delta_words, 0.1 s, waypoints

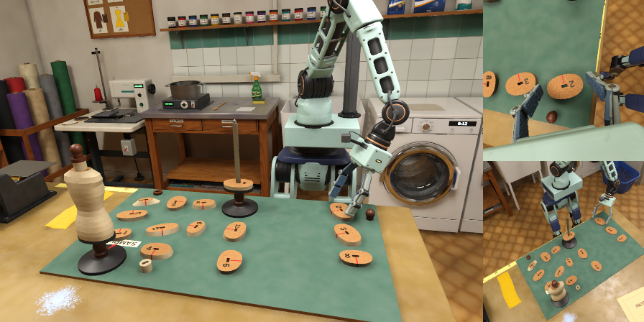R 265 469 859, -47 88 -6, -14 -1 99, 102. Base. Camera 517, -2 36 93, 100 5 0

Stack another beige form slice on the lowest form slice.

R down 13 B500500500
